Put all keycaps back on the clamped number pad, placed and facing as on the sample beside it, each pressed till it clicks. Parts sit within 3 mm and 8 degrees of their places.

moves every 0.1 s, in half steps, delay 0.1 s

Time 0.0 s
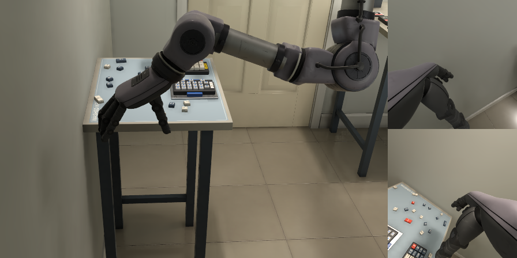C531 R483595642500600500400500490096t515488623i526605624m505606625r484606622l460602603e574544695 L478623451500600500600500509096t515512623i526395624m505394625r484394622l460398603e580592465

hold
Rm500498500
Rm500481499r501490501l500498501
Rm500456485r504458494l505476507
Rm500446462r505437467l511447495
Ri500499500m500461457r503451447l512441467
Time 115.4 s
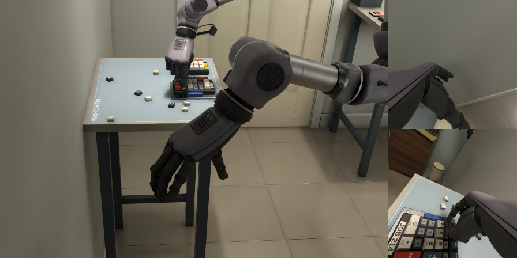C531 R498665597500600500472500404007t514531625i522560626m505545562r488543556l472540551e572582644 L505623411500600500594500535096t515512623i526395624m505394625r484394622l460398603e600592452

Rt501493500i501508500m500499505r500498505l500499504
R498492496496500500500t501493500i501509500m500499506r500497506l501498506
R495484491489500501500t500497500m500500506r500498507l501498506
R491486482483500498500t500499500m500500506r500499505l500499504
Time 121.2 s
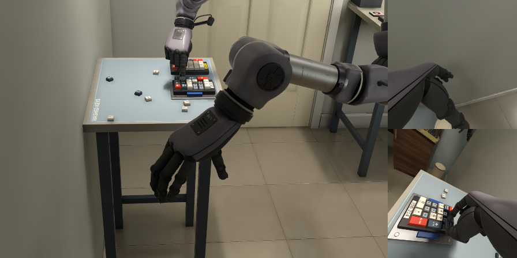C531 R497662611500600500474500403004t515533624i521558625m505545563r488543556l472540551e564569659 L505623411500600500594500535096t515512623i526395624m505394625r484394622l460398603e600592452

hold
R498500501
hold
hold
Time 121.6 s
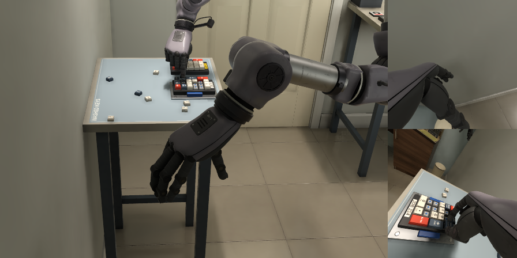C531 R497663611500600500474500403004t515533624i521558625m505545563r488543556l472540551e565571658 L505623411500600500594500535096t515512623i526395624m505394625r484394622l460398603e600592452

hold
R502504499500498500500t501507498i499493498
R502506499t501502499i500498499
R500506500t500499500i500500499
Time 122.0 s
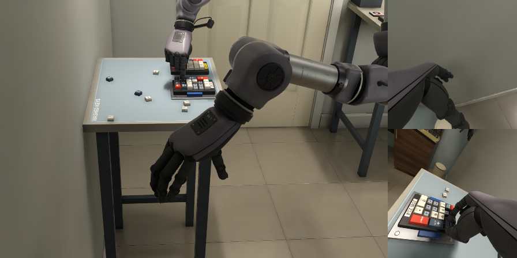C531 R497664611500600500475500403004t515533624i521559625m505545563r488543556l472540551e565571658 L505623411500600500594500535096t515512623i526395624m505394625r484394622l460398603e600592452

R500504500i500501500
R500502500
Rt500499500i500501500
Rt500497500i500502500
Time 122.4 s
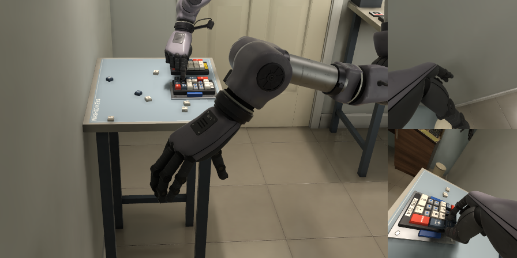C531 R497665611500600500475500403007t515531624i522560625m505545563r488543556l472540551e565572657 L505623411500600500594500535096t515512623i526395624m505394625r484394622l460398603e600592452

Rt500493500i500507500m500499503r500499503l500499502
R498492496496500500500i500507500m500499506r500497506l501498505
R497484490491500500500t500495500i500506500m500500506r500497506l501498505
R492486480485500497500m500500506r500498506l500499505
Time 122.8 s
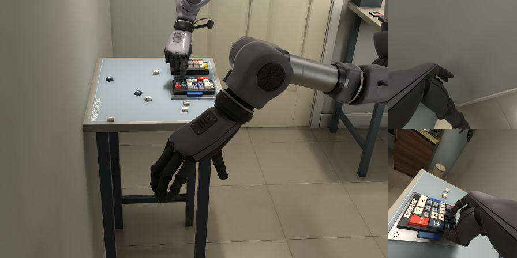C531 R497664610500600498475498403016t515525624i522567625m505544567r488541560l473538554e564571658 L505623411500600500594500535096t515512623i526395624m505394625r484394622l460398603e600592452

R487492471479498490500i500502501m500500505r500500504l500500504
R489500479485498492500m500499504r500500503
R495508491r500500502
R504514500
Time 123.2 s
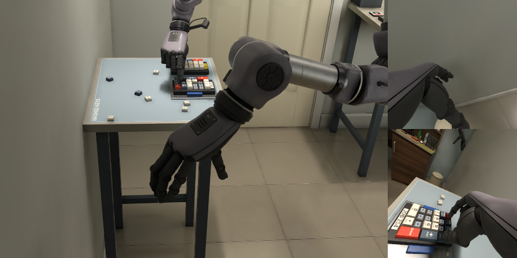C531 R495662606504599487476488404018t515523624i523570626m505543573r489540565l473538559e560572657 L505623411500600500594500535096t515512623i526395624m505394625r484394622l460398603e600592452

R504514500m500500501
R504516500
R505518497t500499501
R507516496t500498502
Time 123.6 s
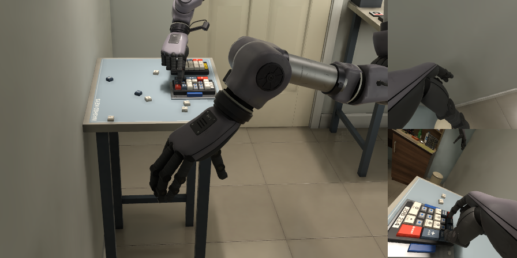C531 R495664606504599487476489404016t515525623i523570626m505543574r489540566l473538559e561574655 L505623412500600500594500535096t515512623i526395624m505394625r484394622l460398603e600592452

R507516496t500497502
Rt499496502
hold
R507516496t499495502
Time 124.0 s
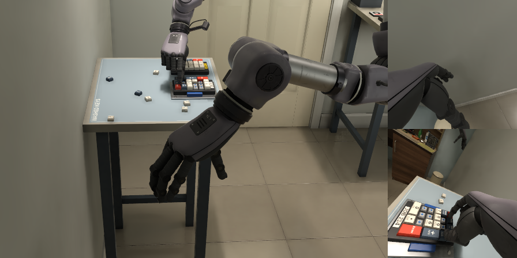C531 R495664606504599488476490404016t515526624i523570626m505543574r489540566l473538559e561574655 L504623412500600500594500535096t515512623i526395624m505394625r484394622l460398603e600592452

R503504496t499494501
R497490499498502501500
R479482502512510505500
R454480508524518508500t500500499
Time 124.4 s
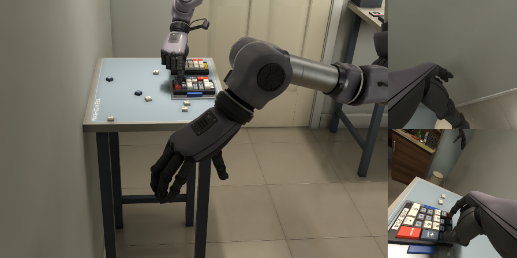C531 R495663606504599489474491404021t514521625i523570626m505543574r489540566l473538559e561573656 L505623411500600500594500535096t515512623i526395624m505394625r484394622l460398603e600592452

R421486514519530506500t501502500
R395494523508540503500t501503500
R381498530503546501500
R379500531500548500500
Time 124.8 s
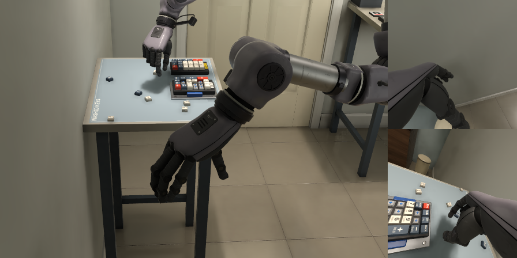C531 R476660610500600500452500412019t515523625i523570626m505543574r489540566l473538559e558577653 L505623411500600500594500535096t515512623i526395624m505394625r484394622l460398603e600592452

R381508528501546502500
R381516528501544502500
R386526528501544502500
R394532526501542502500
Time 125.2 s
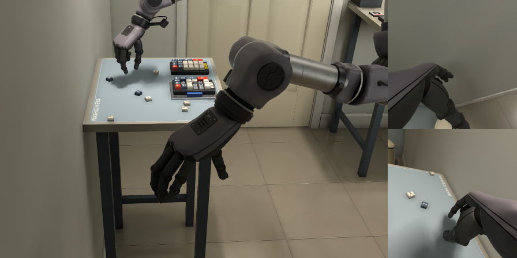C531 R451663617501600499426500433018t515523625i523570626m505543574r489540566l473538559e544584643 L505623411500600500594500535096t515512623i526395624m505394625r484394622l460398603e600592452

R420532519503532501500
R446526512503520501500
R477514507503510501500
R493506504
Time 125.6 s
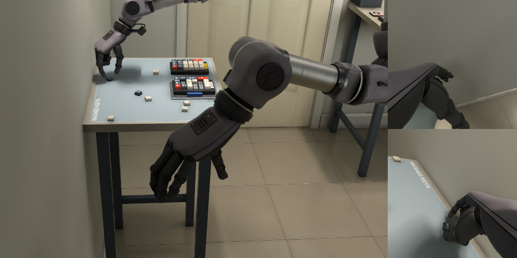C531 R435669620501600499414501450018t515523625i523570626m505543574r489540566l473538559e530588630 L505623411500600500594500535096t515512623i526395624m505394625r484394622l460398603e600592452

R500502500501500502500
hold
hold
hold
R501514502t500505500i500496500
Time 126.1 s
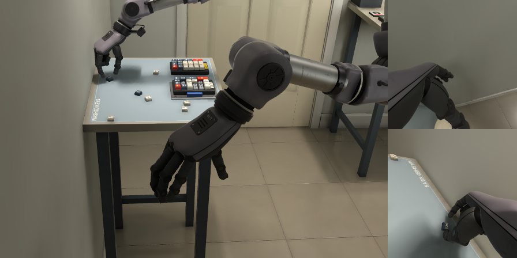C531 R435669620500600500413500450018t515523625i523570626m505543574r489540566l473538559e529588629 L505623411500600500594500535096t515512623i526395624m505394625r484394622l460398603e600592452

R501524502t500506500i500494500
R500520500t500506500i500494500
Rt500506500i500494500
R500502500t500506500i500494500
